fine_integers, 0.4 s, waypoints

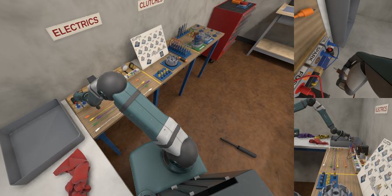R 653 442 972, 89 -1 -45, 5 100 7, 0, tips 19 36 106, 19 56 108, 6 46 62. Base. Camera 10 151 1629, 56 -18 -81, -30 -95 0
65318,44184,97228,913,20397,436,0,1879,3592,10638,1854,5590,10825,611,4558,6160,0,0,0

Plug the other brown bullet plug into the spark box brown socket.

65316,44196,97217,900,20409,458,0,1964,4606,10133,2066,4686,10323,612,4557,6186,2,0,-2
